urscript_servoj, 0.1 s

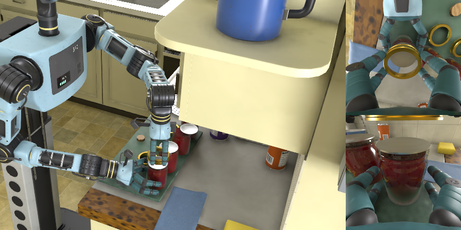R joints -21 -2 -8 115 41 -25 43, 502 -96 44, 89 41 -21, 41 -91 0, 87, tips 19 -52 131, 19 52 131, -19 52 132, -19 -52 132. L joints 77 -13 -65 52 -118 103 172, 505 -95 147, 0 0 -100, -39 92 0, 60, tips 19 37 131, 19 -39 131, -19 -40 131, -19 37 131. Torso joints 782. Base. Camera 905 -1123 1041, -28 78 -56, 93 37 7
servoj([-0.3581, -0.0332, -0.1447, 2.0141, 0.7165, -0.4299, 0.7543]) # right
rq_move(56) # right
set_thumb([0.019, -0.052, 0.131]) # right
set_index([0.019, 0.052, 0.131]) # right
set_middle([-0.019, 0.052, 0.132]) # right
set_ring([-0.019, -0.052, 0.132]) # right
servoj([1.3515, -0.2342, -1.1304, 0.9004, -2.0576, 1.8050, 3.0012]) # left
rq_move(119) # left
set_thumb([0.019, 0.037, 0.131]) # left
set_index([0.019, -0.039, 0.131]) # left
set_middle([-0.019, -0.040, 0.131]) # left
set_ring([-0.019, 0.037, 0.131]) # left
set_torso([0.782])
set_base([0.000, 0.000, 0.0000])

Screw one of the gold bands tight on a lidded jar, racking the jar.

servoj([-0.3570, -0.0352, -0.1436, 2.0140, 0.7144, -0.4321, 0.7548]) # right
set_ring([-0.019, -0.052, 0.131]) # right
servoj([1.3506, -0.2307, -1.1299, 0.9052, -2.0570, 1.8067, 3.0024]) # left
rq_move(153) # left
set_thumb([0.019, 0.031, 0.130]) # left
set_index([0.019, -0.027, 0.130]) # left
set_middle([-0.019, -0.027, 0.131]) # left
set_ring([-0.019, 0.025, 0.129]) # left
